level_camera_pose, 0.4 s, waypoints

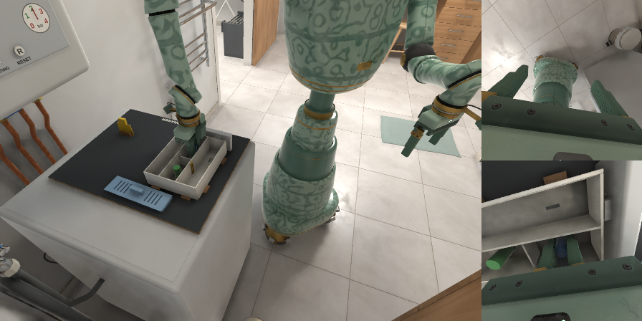R -153 572 604, -1 100 -1, 36 1 93, 16. L 528 498 548, 0 100 0, -90 0 -44, 110. Base. Camera 608, 0 71 70, 100 0 0
R462643401499600499536501593016 L632624387500600500410500456110 B500500500

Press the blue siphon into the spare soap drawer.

R462644401500600498536502593000
